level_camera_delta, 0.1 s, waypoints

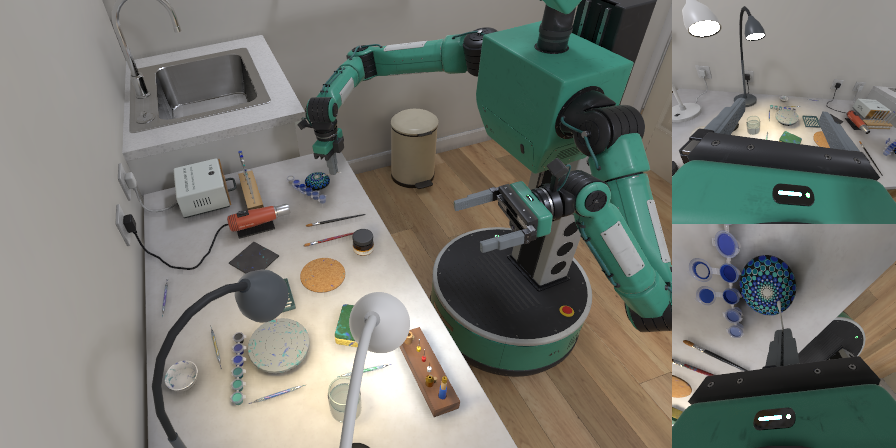R -78 883 1220, 7 100 -3, 45 0 89, 1. L 202 604 641, -97 11 -19, -19 5 98, 110. Base. Camera 1697, -5 67 74, 100 8 0

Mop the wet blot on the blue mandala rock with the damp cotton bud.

R501500501499500498499 L500500500500500500500 B500500500
